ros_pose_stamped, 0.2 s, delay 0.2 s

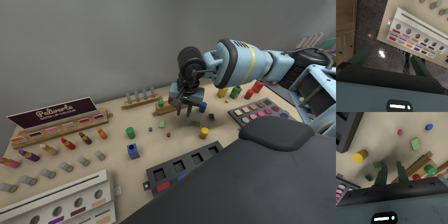R 439 -265 862, 0 0 -100, 73 68 1, 27. L 335 369 978, 0 0 -100, 0 -100 0, 110. Base. Head -32 50. Camera 197 -41 1253, 55 -34 -77, -53 -85 0
right_pose: {position: {x: 0.4390, y: -0.2650, z: 0.8617}, orientation: {x: 0.400, y: 0.916, z: 0.003, w: 0.001}}
right_gripper: {position: 0.0266}
left_pose: {position: {x: 0.3348, y: 0.3694, z: 0.9779}, orientation: {x: -1.000, y: 0.000, z: 0.000, w: 0.001}}
left_gripper: {position: 0.1100}
base: {forward: 0.0000, left: 0.0000, turn_left: 0.000}
head: {pan: -0.559, tilt: 0.872}

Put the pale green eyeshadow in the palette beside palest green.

right_pose: {position: {x: 0.4786, y: -0.1971, z: 0.8426}, orientation: {x: 0.300, y: 0.954, z: 0.006, w: 0.000}}
left_pose: {position: {x: 0.3349, y: 0.3695, z: 0.9780}, orientation: {x: -1.000, y: -0.001, z: 0.000, w: 0.000}}
